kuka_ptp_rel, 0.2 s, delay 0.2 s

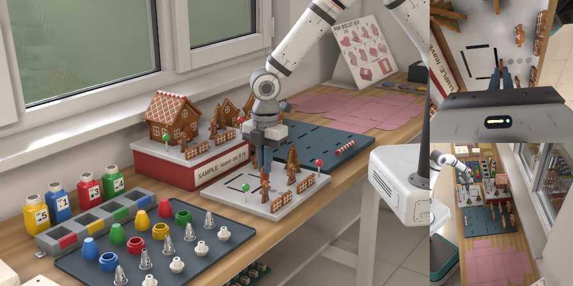R joints -87 33 108 0 39 130, 85 510 78, 0 1 -100, -68 -73 0, 6. Torso joints 459. Base. Camera -1150 702 639, 93 -5 -36, -7 -100 -4

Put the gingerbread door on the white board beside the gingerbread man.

PTP_REL {A1 -0.01, A2 0.71, A3 0.08, A4 0.02, A5 -0.78, A6 0.00}
GRIP(6.3)
